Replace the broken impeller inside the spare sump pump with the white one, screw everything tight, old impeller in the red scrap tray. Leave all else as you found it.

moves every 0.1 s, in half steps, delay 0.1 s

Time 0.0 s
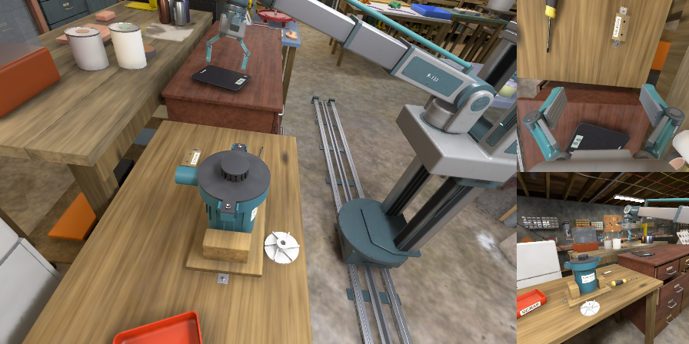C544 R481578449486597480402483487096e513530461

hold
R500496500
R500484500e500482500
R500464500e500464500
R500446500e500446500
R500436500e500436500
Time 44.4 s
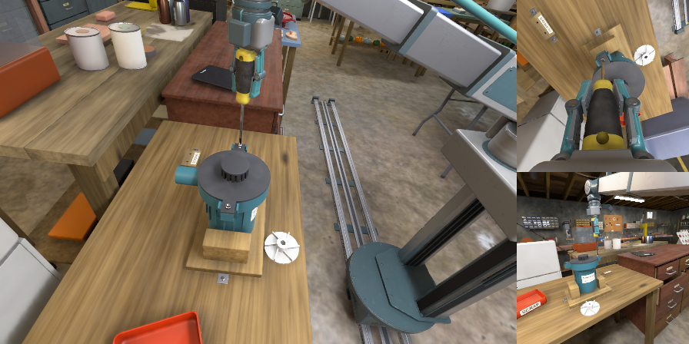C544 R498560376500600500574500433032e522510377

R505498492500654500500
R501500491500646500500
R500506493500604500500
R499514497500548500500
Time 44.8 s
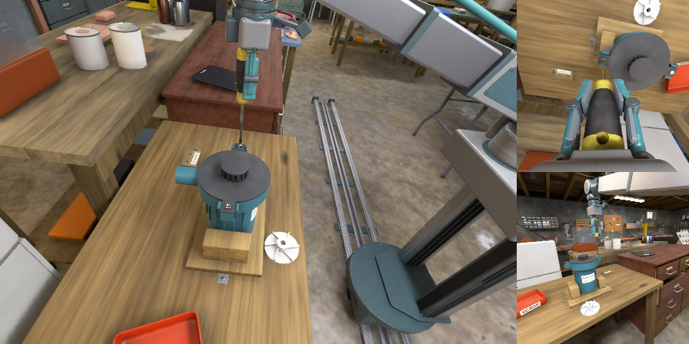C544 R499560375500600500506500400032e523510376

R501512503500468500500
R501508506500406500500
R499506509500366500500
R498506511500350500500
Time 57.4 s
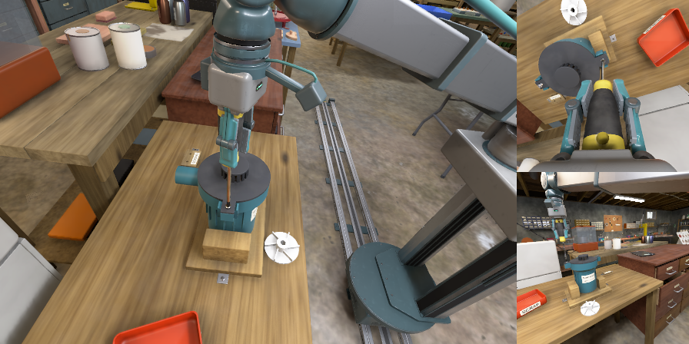C544 R496562327500600500482500402032e519512333

R499504509500346500500
R496504507501346498500
R495504508500346500500
R493504507500346500500
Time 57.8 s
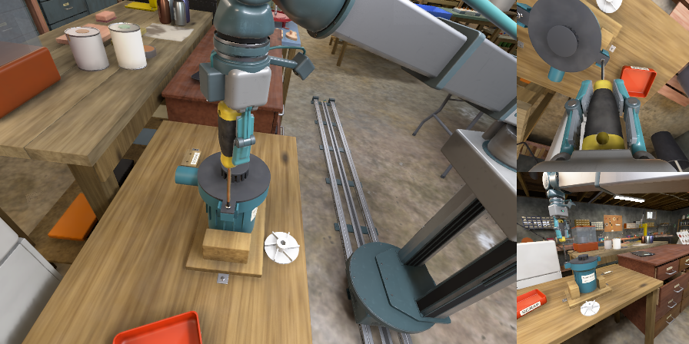C544 R496562328500600500566500425032e519512334

R492504505500346500500
R492504502500346500500
R490504501500346500500
R491504499500346500500
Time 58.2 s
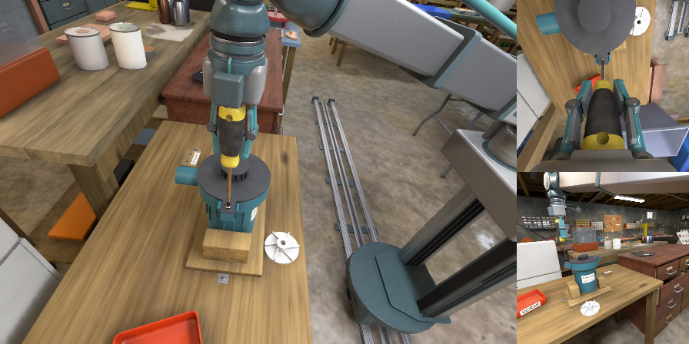C544 R494562329500600500600500504032e518512335

R492504497500348500500
R492504495500348500500
R494504494500346500500
R495504492500346500500
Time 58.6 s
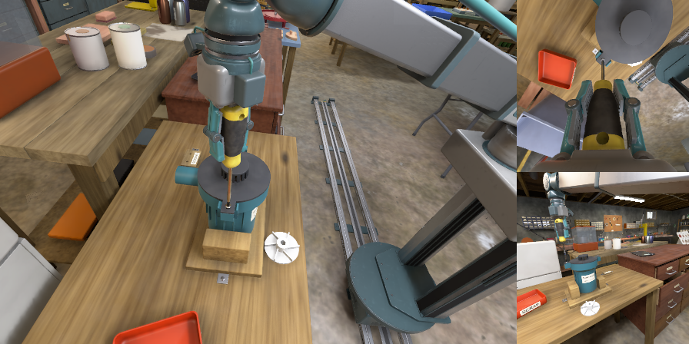C544 R493562328500600500559500581032e516512335

R498504492500354500500
R499504494500396500500
hold
hold
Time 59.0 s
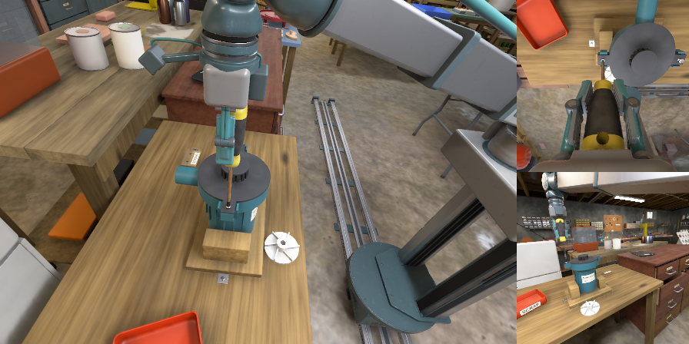C544 R493562327500600500497500600032e516512334

R498504499501496498500
hold
hold
R500498500
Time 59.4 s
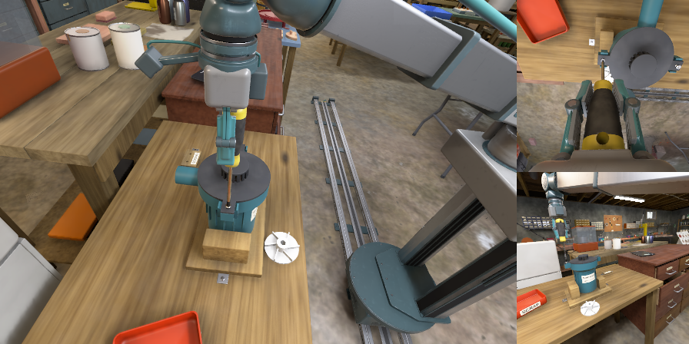C544 R492562327500600500494500600032e516512334

R500492500500508500500
R501490503500548500500
R501492506500594500500
R502496508500628500500
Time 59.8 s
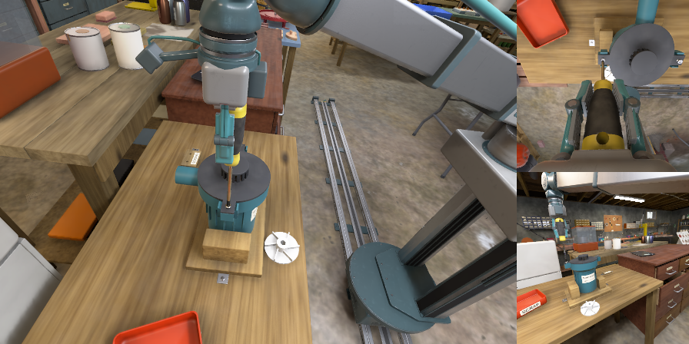C544 R493561327500600500517500599032e516511334

R505500508500642500500
R505500508500644500500
R508500505500646500500
R508498505500646500500
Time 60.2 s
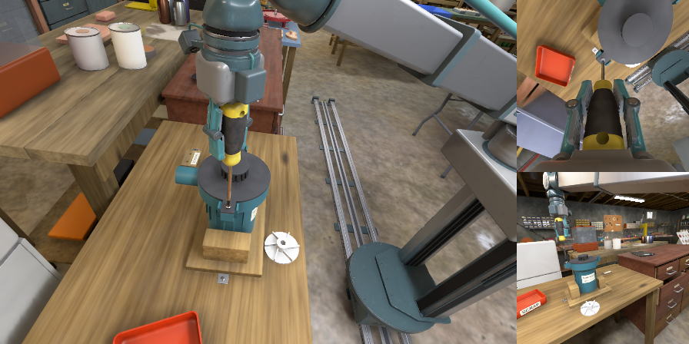C544 R493561328500600500578500562032e516511335

R511498502500646500500
R507498500501646498500
R507500497501646498500
R508500495500646500500
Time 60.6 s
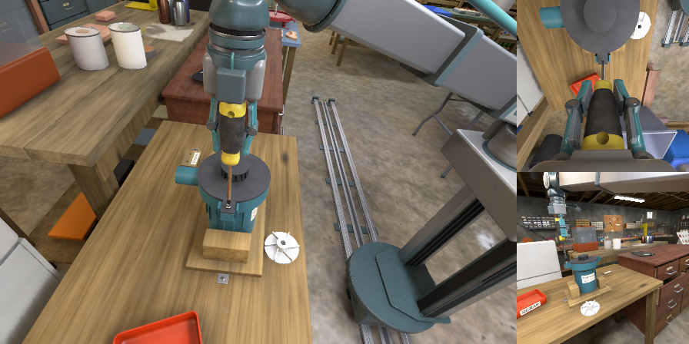C544 R495561329500600500598500482032e518511335

R508500495500646500500
R506500494500646500500
R504500493500646500500
R503500492500646500500
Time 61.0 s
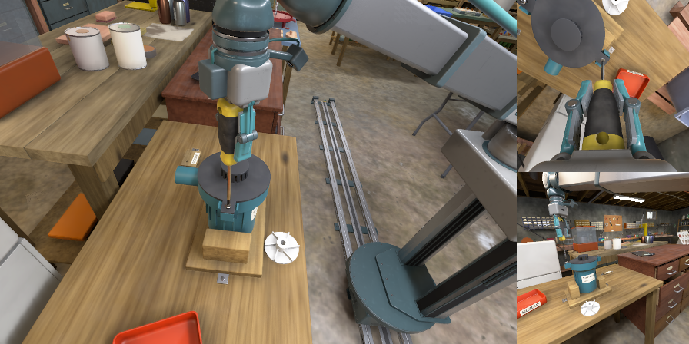C544 R496561328500600500541500409032e519511334

R501500491500646500500
R498498492500646500500
R496500491500648500500
R495500492500648500500
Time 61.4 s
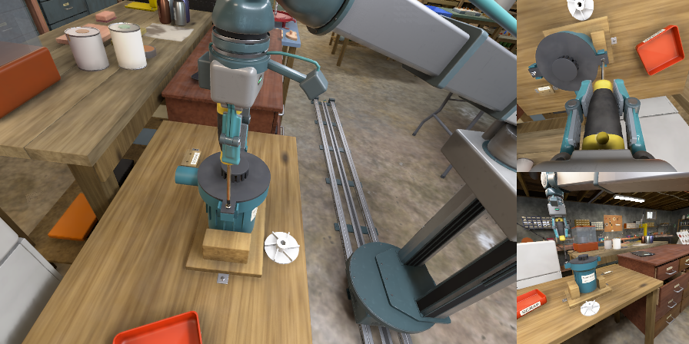C544 R496561326500600500458500409032e519511333

R494500494500646500500
R493498496500646500500
R492500497500638500500
R494506498500598500500
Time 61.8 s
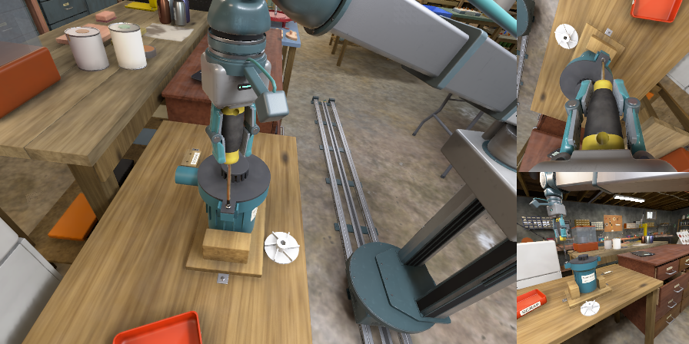C544 R495561325500600500404500472032e518511332

R498512499500546500500
R503512499500470500500
R506508502500412500500
R508506503500372500500
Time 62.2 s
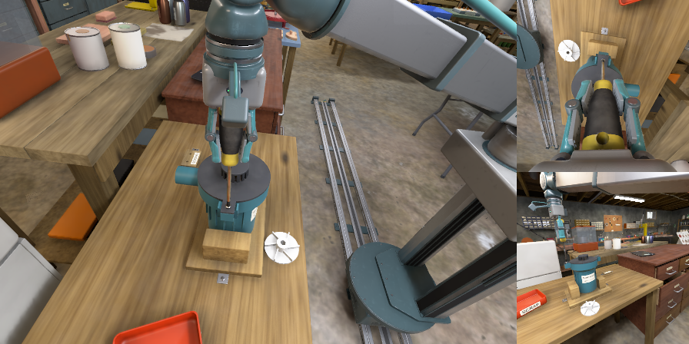C544 R495562325500600500404500473032e518512332

R507506504500358500500
R506506506500352500500
R505506508500352500500
R504506509500350500500
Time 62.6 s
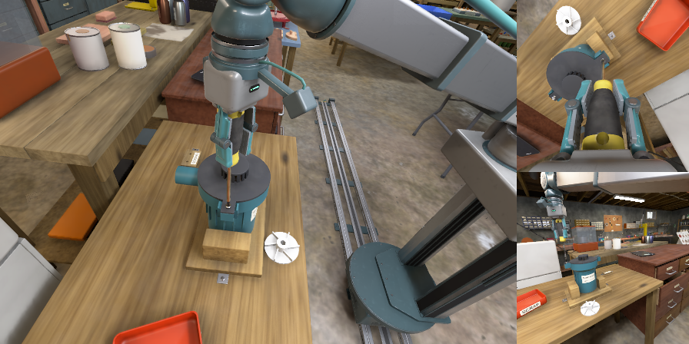C544 R496562326500600500455500411032e519512333

R501506510500352500500
R498506511500352500500
R496506510500352500500
R495506508500350500500
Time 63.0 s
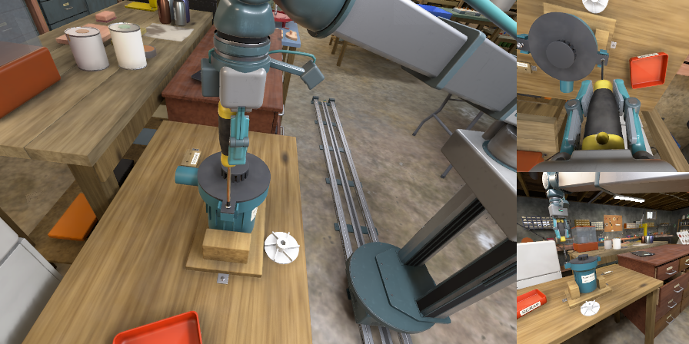C544 R496562328500600499538499407032e519512335

R494506506502350501500
R492506505502350501500
R492506502502352501500
R491506504500352500500
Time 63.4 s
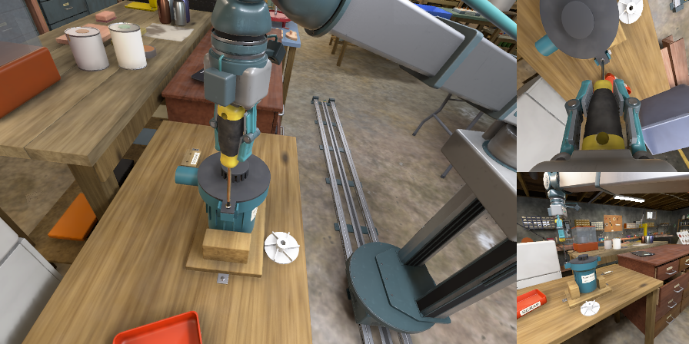C544 R495562329500600500595500469032e518512335

R490506501500352500500
R491506499500352500500
R490506496500352500500
R492506495500350500500
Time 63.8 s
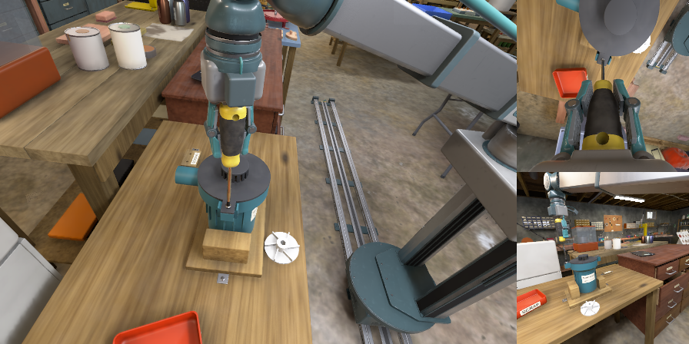C544 R494562329500600500591500541032e517512335

R493506493500350500500
R495506492500350500500
R500506493499360502500
R500506496499400502500
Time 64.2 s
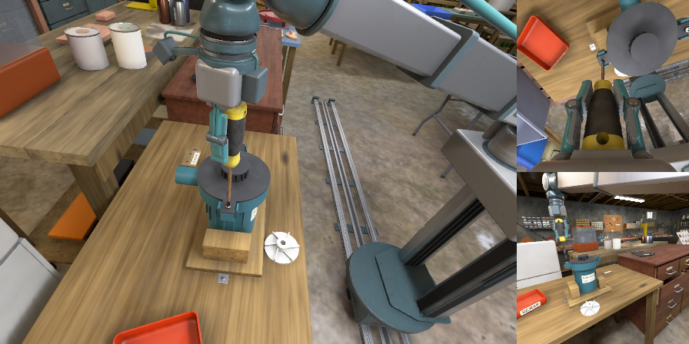C544 R492562327500600500518500598032e515512334

R499506497500446500500
hold
R498506499
hold
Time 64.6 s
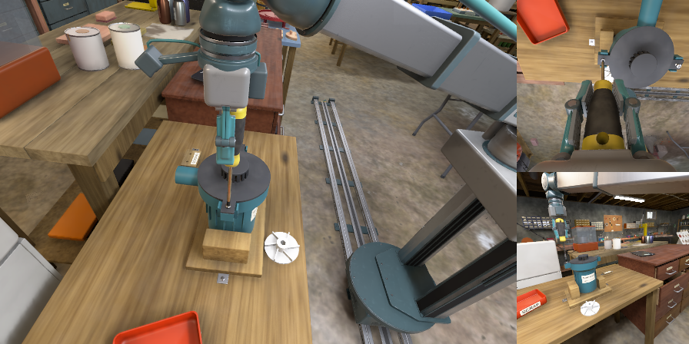C544 R492562327500600500495500600032e515512333

R500506500500498500500
R500502500
R500494500
R501490503500524500500
R501490506500570500500
R502494508500612500500
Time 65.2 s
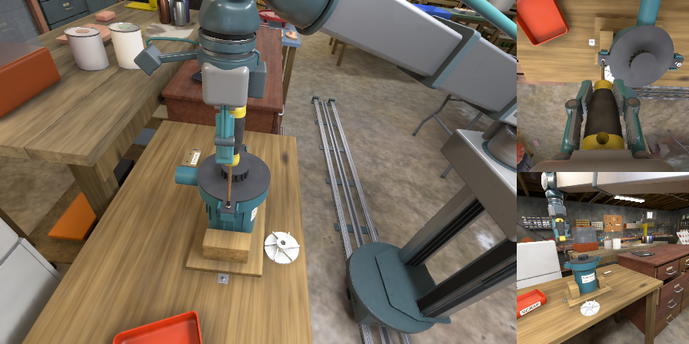C544 R492561327500600500509500600032e516511334

R504498509500636500500
R505500508500644500500
R507500507500646500500
R510500504500646500500
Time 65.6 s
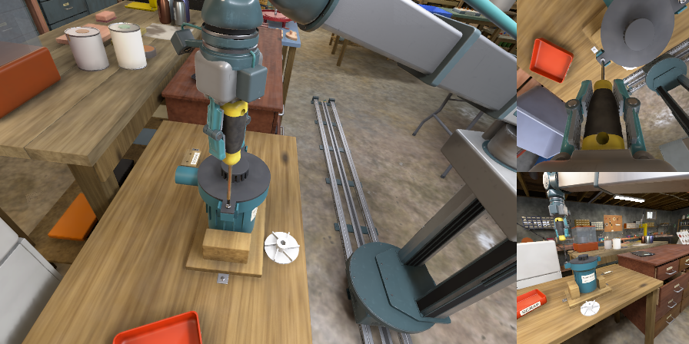C544 R493561329500600500578500562032e516511335

R506500502501646498500
R507500500501646498500
R508500498501646498500
R510500499500646500500
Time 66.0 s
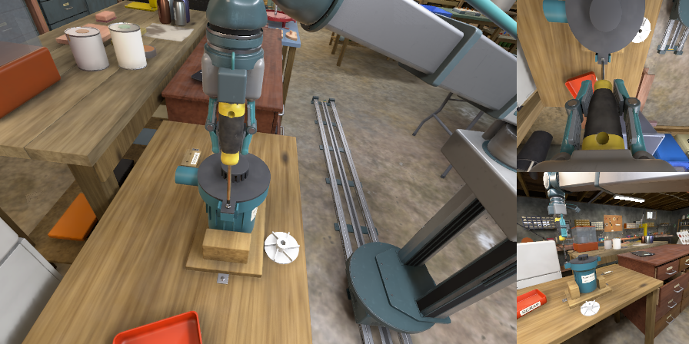C544 R494561329500600500598500482032e517511335

R509498496500646500500
R506498494500646500500
R505500492500646500500
R504500493500646500500
